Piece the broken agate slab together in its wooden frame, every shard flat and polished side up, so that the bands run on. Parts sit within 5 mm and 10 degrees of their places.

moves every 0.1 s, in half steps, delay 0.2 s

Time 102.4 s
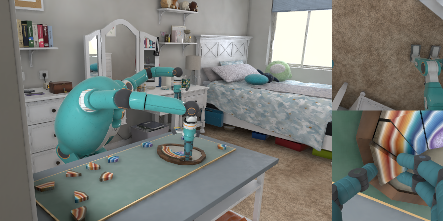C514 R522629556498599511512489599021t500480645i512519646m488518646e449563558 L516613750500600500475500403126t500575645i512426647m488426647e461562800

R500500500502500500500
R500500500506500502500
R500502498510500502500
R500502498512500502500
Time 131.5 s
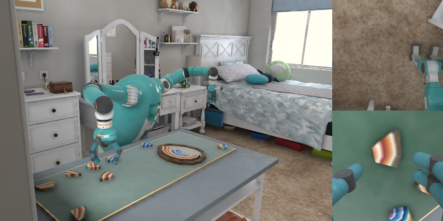C514 R436618514500600500400500509058t500462646i512537647m488537647e408560584 L582613767500600500459500409126t500575645i512426647m488426647e536562825

R502552500500498500500
R502560500
R502552500
R500534500
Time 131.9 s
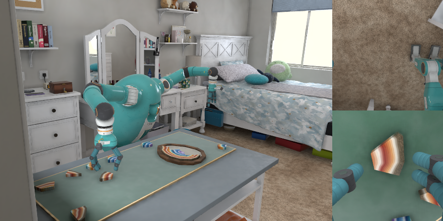C514 R437627514500600500400500508058t500462646i512537647m488537647e408560583 L582613767500600500459500409126t500575645i512426647m488426647e536562825

R500516500
R500506500
hold
hold
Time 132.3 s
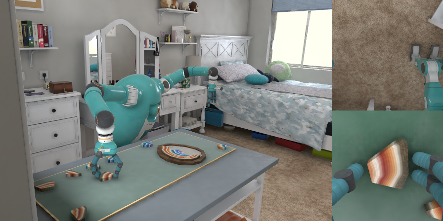C514 R437633514501600500400501508058t500462646i512537647m488537647e409561583 L582613767500600500459500409126t500575645i512426647m488426647e536562825

Rt500504500i500496500m500496500
Rt500505500i500495500m500495500
Rt500505500i500495500m500495500
Rt500506500i500494500m500495500
Rt500506500i500494500m500495500
Rt500506500i500494500m500495500
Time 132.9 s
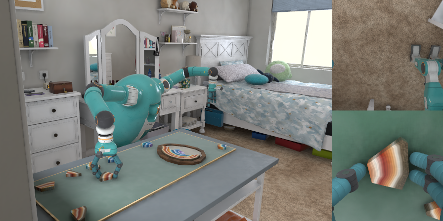C514 R437633514501600500400501508050t500466646i512533647m488533647e409561583 L582613767500600500459500409126t500575645i512426647m488426647e536562825

Rt500501500i500499500m500495500
Rt500505498i500496499m500497499
Rt500509497i500493498m500495498
Rt500513496i500491497m500492498
hold
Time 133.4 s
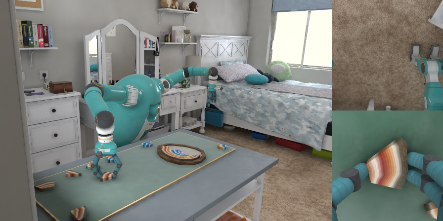C514 R437633514501600500400501508043t500469646i512529647m488529647e409561583 L582613767500600500459500409126t500575645i512426647m488426647e536562825

Ri500491498
R500496500
R500476500e492504504
R506456504500502502500e488506506
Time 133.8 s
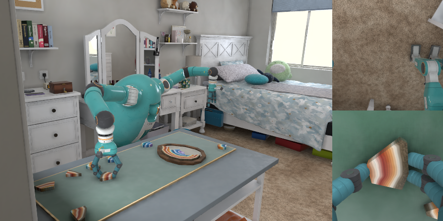C514 R437633514501600500400501508041t500471645i512529646m488529646e409561583 L582613767500600500459500409126t500575645i512426647m488426647e536562825

R536456526500512502500e484498510
R566468550500520500500e484494508
R583482571500526500500e484496508
R585494581502530500500e490496506
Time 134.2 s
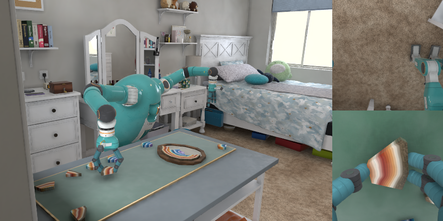C514 R440626516500600500401500512041t500471645i512529647m488529647e407561584 L582612767500600500459500409126t500575645i512426647m488426647e536562825

R583500587502532500500e496498502
R579500591502532502500
R577498597502530500500
R571500599502530500500
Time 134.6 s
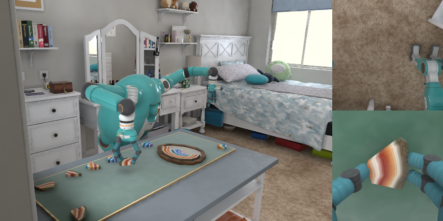C514 R458624533499600500405499532041t500471645i512529647m488529647e404560585 L582613767500600500459500409126t500575645i512426647m488426647e536562825

R569500599502532500500
R567500601502532500500e524502488
R567500603502532500500e528504486
R565500600502532500500
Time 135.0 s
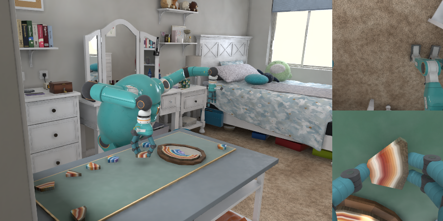C514 R473624554499600500415499552041t500471645i512529647m488529647e406559585 L582613767500600500459500409126t500575645i512426647m488426647e536562825

R565500602502532502500
R565498600502530502500
R565500596502530500500
R561502588502528500500
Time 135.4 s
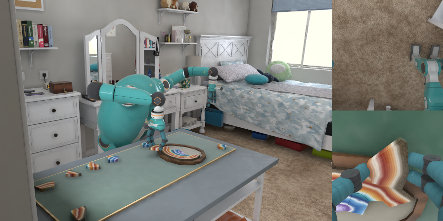C514 R487624576498600501429498570041t500471645i512529647m488529647e414559581 L582613767500600500459500409126t500575645i512426647m488426647e536562825

R547504568502522502500
R534504544502514500500
R516504520502508500500
hold
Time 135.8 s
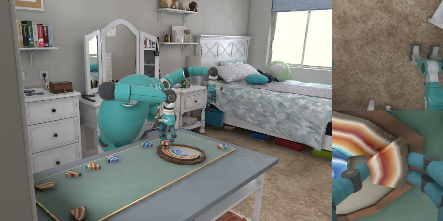C514 R500624594497600502444497583041t500471645i512529647m488529647e428558578 L582613767500600500459500409126t500575645i512426647m488426647e536562825

hold
hold
hold
R502504496500498498500
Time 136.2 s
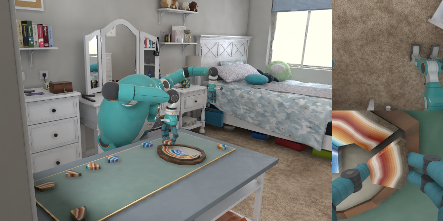C514 R502625597497600503447496585041t500471645i512529647m488529647e431558577 L582613767500600500459500409126t500575645i512426647m488426647e536562825

R502510494500496498500
hold
R500504498
R500508500
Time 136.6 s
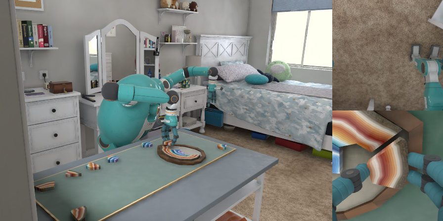C514 R502626596498600503445497584041t500471645i512529647m488529647e431558577 L582613767500600500459500409126t500575645i512426647m488426647e536562825

R500514500
R500516500
R500514500
R496508500
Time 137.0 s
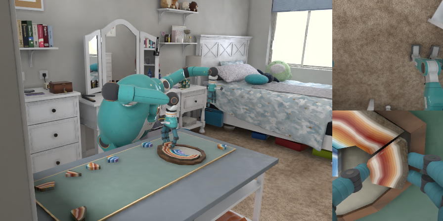C514 R502628596498600503445496584041t500471645i512529647m488529647e431558577 L582613767500600500459500409126t500575645i512426647m488426647e536562825

R494504502
R494502502
R494500502
hold
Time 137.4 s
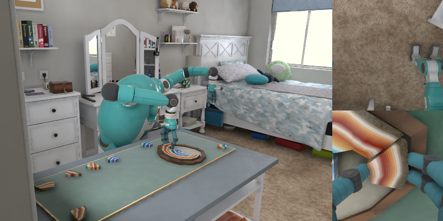C514 R501630596498600503445497584041t500471645i512529647m488529647e430559577 L582613767500600500459500409126t500575645i512426647m488426647e536562825

R496500500
hold
hold
hold
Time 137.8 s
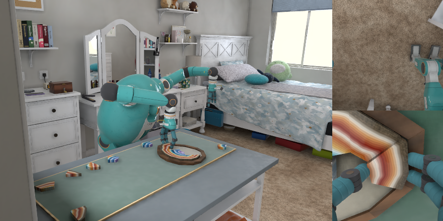C514 R500630596498600503445497584041t500471645i512529647m488529647e430559577 L582613767500600500459500409126t500575645i512426647m488426647e536562825

Rt500505499i500495499m500495499
Rt500501500i500499500m500499500
Rt500499500i500502500m500502500
Rt500498500i500503500m500503500
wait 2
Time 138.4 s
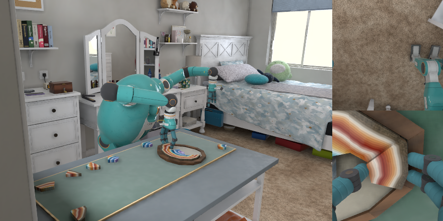C514 R500630596498600503445497584043t500470646i512530647m488530647e429559577 L582613767500600500459500409126t500575645i512426647m488426647e536562825

Rt500499500
Rt500499500
R500494500t500499500
R500486500t500499500
R500478500
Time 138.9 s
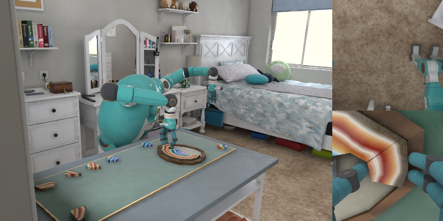C514 R500630596498600503445497584047t500468645i512532647m488532647e429559577 L582613767500600500459500409126t500575645i512426647m488426647e536562825

R500470500
R500474500
R500486500
hold
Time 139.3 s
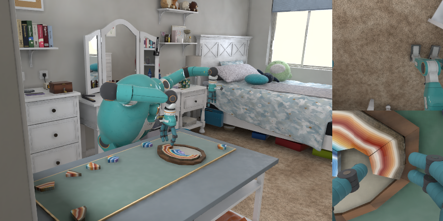C514 R501625596499600503445497584048t500467645i512532647m488532647e429558578 L582613767500600500459500409126t500575645i512426647m488426647e536562825

hold
hold
R514480502500486500500t500497500i500502500m500502500
R534464504500468500500
R562468506500440498500i500502500m500502500e562484498
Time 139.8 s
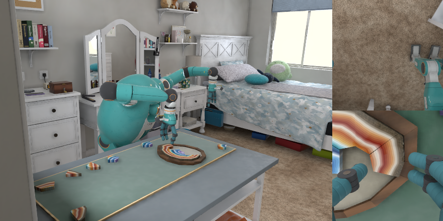C514 R500624596498600503445497584048t500467645i512532647m488532647e429558578 L582613767500600500459500409126t500575645i512426647m488426647e536562825

R586484509500414498500
R598494511500402496500
R600500511500400496500
R600500511500400496500
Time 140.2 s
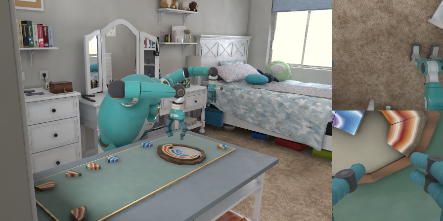C514 R513618597498600502416497554052t500465645i512534647m488534647e441555577 L582612767500600500459500409126t500575645i512426647m488426647e536562825

R600500511500398496500
R600500513500398496500e594504527
R602500511498398496500
R602498511498398496500
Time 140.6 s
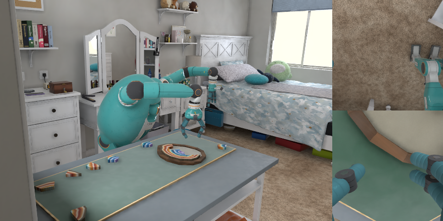C514 R534618600498600502401499483052t500464645i512534647m488534647e462557580 L582613767500600500459500409126t500575645i512426647m488426647e536562825

R600502511498398498500
R598502511498400498500
R594500511500406498500
R574500509500424498500
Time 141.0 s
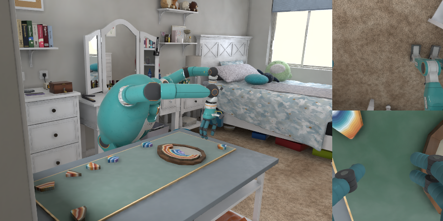C514 R556618602499600501439500421052t500464645i512534647m488534647e483560588 L582613767500600500459500409126t500575645i512426647m488426647e536562825

R548500504498448498500
R524500500498472498500
hold
hold
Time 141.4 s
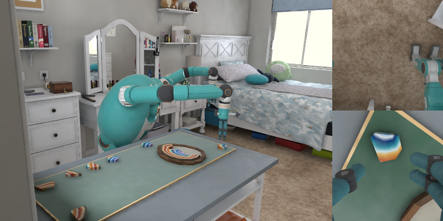C514 R572618604499600500490500400052t500464645i512534647m488534647e497563599 L582613767500600500459500409126t500575645i512426647m488426647e536562825

hold
hold
R500516500500502498500
R502536500
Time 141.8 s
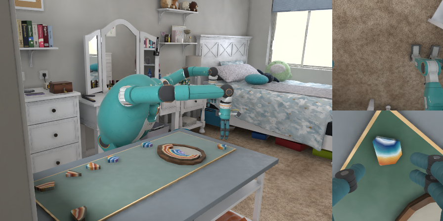C514 R573618604500600500495500400052t500464645i512534647m488534647e498564599 L582613767500600500459500409126t500575645i512426647m488426647e536562825

R500554498500504500500
R502560500502504500500
R500552500
R500536500500502500500e502508500
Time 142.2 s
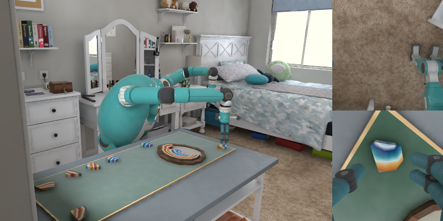C514 R573625604500600500493500400052t500464645i512534647m488534647e498567598 L582613767500600500459500409126t500575645i512426647m488426647e536562825

R500518500
hold
hold
hold
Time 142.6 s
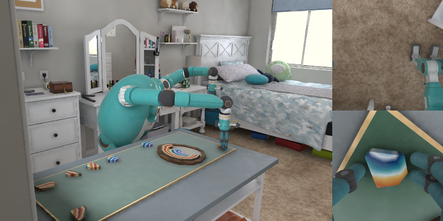C514 R573633604500600500491500400052t500464645i512534647m488534647e498569598 L582612767500600500459500409126t500575645i512426647m488426647e536562825

Rt500505500i500495500m500495500
hold
Rt500505500i500495500m500495500
Rt500505500i500495500m500495500
Rt500505500i500495500m500495500
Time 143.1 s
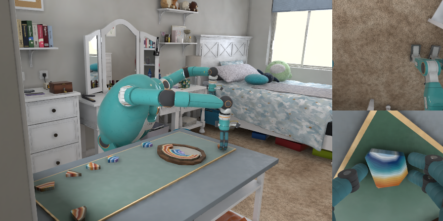C514 R573633604500600500491500400045t500468645i512530647m488531647e498569598 L582613767500600500459500409126t500575645i512426647m488426647e536562825

Rt500505500i500495500m500495500
Rt500501500i500499500m500499500
Rt500505499i500497499m500496499
Rt500510497i500494498m500493498
Rt500512497i500492498m500492498
Rt500511497i500492498m500492498
Rt500511497i500491498m500491498
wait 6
R500476500
R492456498500502500500
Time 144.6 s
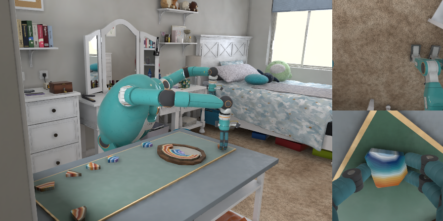C514 R573633604500600500491500400037t500473645i512526647m488526647e498569598 L582613767500600500459500409126t500575645i512426647m488426647e536562825

R462452490498516504500
R424466481496534508500
R398478475496544508500
R388494471496548508500
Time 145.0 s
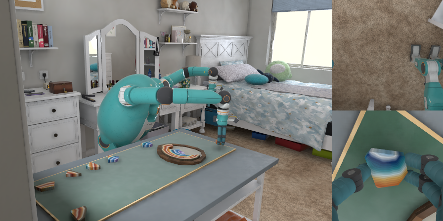C514 R568625603498600499483499401037t500473645i512526647m488526647e495566596 L582613767500600500459500409126t500575645i512426647m488426647e536562825

R386500471494550510500
R386502471492550512500
R384500473492550510500
R386500473492550508500
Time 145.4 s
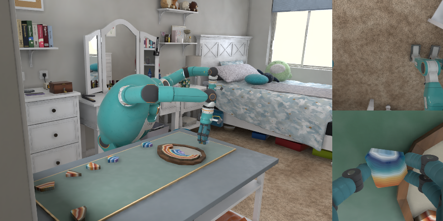C514 R544624597492600496450493414037t500473645i512526647m488526647e477561584 L582613767500600500459499409126t500575645i512426647m488426647e536562825

R390500471490548508500
R398500473490544508500e420488485
R422500481492534508500e438490492
R448500488494524506500e460496496
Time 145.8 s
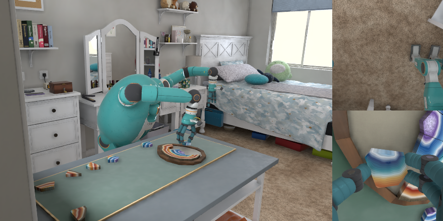C514 R519624590485599493424484437037t500473645i512526647m488526647e458559578 L582613767500600500459500409126t500575645i512426647m488426647e536562825

R474500494e480500498
Re494498500
R500500500500500500500
R502500500
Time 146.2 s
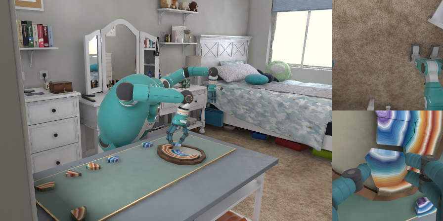C514 R510624588481598492416479450037t500473645i512526647m488526647e448558577 L582613767500600500459500409126t500575645i512426647m488426647e536562825

hold
R500506500498500500500
R500512502496500498500
R500516502496500498500
R498518500
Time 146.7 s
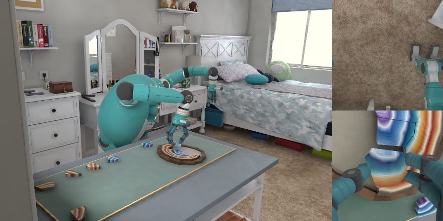C514 R510624588481598492416479450037t500473645i512526647m488526647e448558577 L582613767500600500459500409126t500575645i512426647m488426647e536562825

R498518500
R500516498
R498510498
R496504498
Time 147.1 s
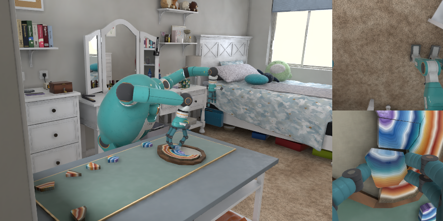C514 R509628588482598490416479451037t500473645i512526647m488526647e448559577 L582613767500600500459500409126t500575645i512426647m488426647e536562825

R494500498
R494498496
R494498496
R494500498
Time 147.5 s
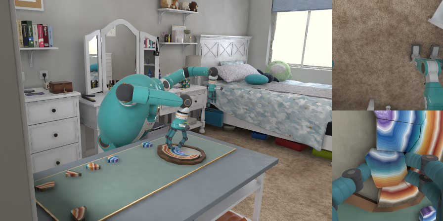C514 R509629588482598490416479451037t500473645i512526647m488526647e447559576 L582613767500600500459500409126t500575645i512426647m488426647e536562825

hold
R498500500
hold
hold
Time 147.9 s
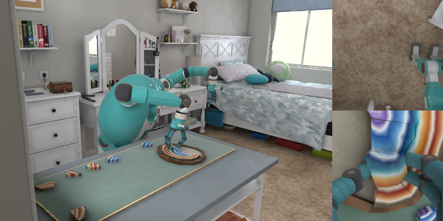C514 R508629587482598490416479450036t500473645i512526647m488526647e446559576 L582613767500600500459500409126t500575645i512426647m488426647e536562825

Rt500509498i500493499m500493499
Rt500503500i500498500m500498500
Rt500499500i500501500m500501500
Rt500498500i500502500m500502500
Rt500497500i500503500m500503500
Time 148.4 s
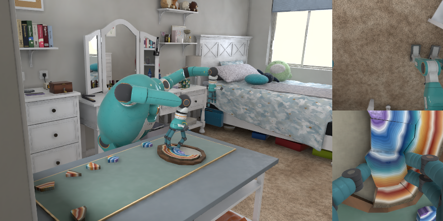C514 R508629587482598490416479450038t500472646i512527647m488527647e446559576 L582613767500600500459500409126t500575645i512426647m488426647e536562825

hold
hold
hold
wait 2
R498498498
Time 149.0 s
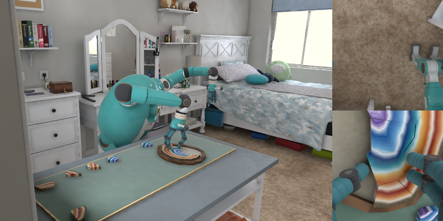C514 R508629587482598490416479450044t500469646i512530647m488530647e446559576 L582613767500600500459500409126t500575645i512426647m488426647e536562825

R498492498
R500484500
R500476500
R500476500
R500484500
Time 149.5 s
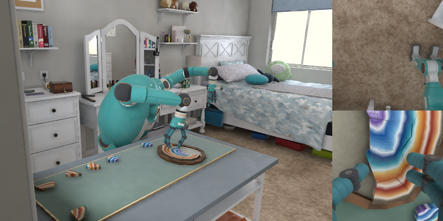C514 R507627587482598490416479450044t500469646i512530647m488530647e446559576 L582613767500600500459500409126t500575645i512426647m488426647e536562825

hold
hold
hold
B499497496
B497491484
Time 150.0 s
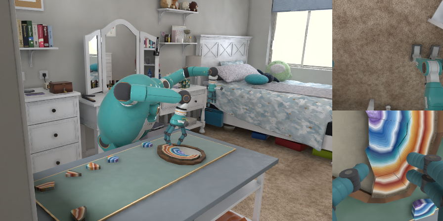C514 R507624587482598490416479451044t500469646i512530647m488530647e445558577 L582613767500600500459500409126t500575645i512426647m488426647e536562825

B495483468
B493476455
B492474451
B493476456
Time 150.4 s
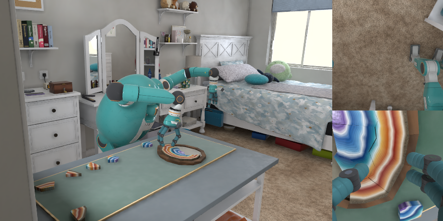C514 R496624580481598491413479456044t500469646i512530647m488530647e436558574 L582613754499600500453499412126t500575645i512426647m488426647e538562818

B495483469
B498492485
B499495489
B499489479
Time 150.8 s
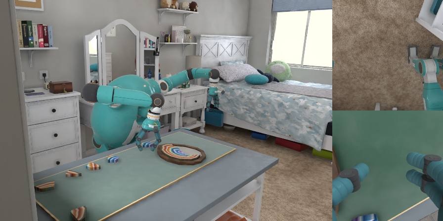C514 R473624567481598493408480466044t500469646i512530647m488530647e411558568 L578612731500600500444500417126t500575645i512426647m488426647e543562797

B498480463
B497474454
B497474453
B497478460
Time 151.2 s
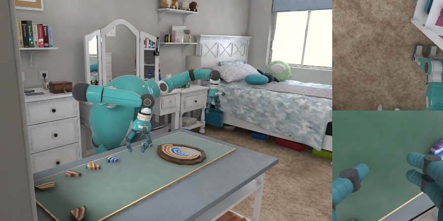C514 R459624560480598495406479473044t500469646i512530647m488530647e399558566 L576613715499600500437499422126t500575645i512426647m488426647e546562787

B498486473
hold
hold
hold
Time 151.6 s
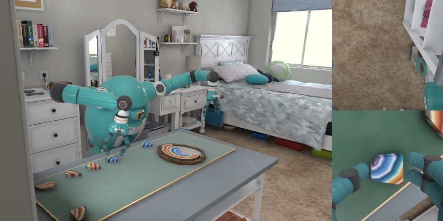C514 R437624552480598497404480483044t500469646i512530647m488530647e376558564 L570612694500600500430500429126t500575645i512426647m488426647e548562766

hold
hold
hold
hold
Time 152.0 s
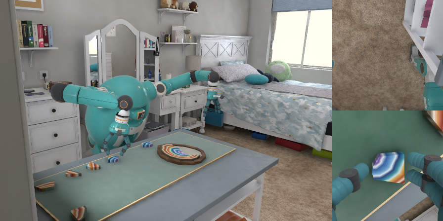C514 R438624553479598497404479483044t500469646i512530647m488530647e376558565 L571613695500600500430500429126t500575645i512426647m488426647e548562766

R500492502t500499500i500501500m500501500
R498482502500500498500t500491500i500509500m500509500
R494474506502496492500t500489500i500511500m500511500
R488470512504494486500
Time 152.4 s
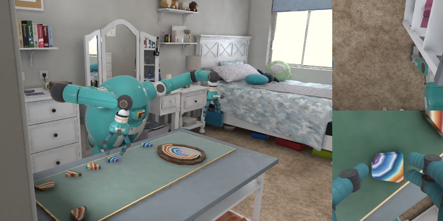C514 R438623553480598497404479483045t500468646i512531647m488531647e376558565 L571613695500600500430500429126t500575645i512426647m488426647e548562766

R484478518504492480500
R482490520504492476500
R484498516504494480500
R488500512502494486500
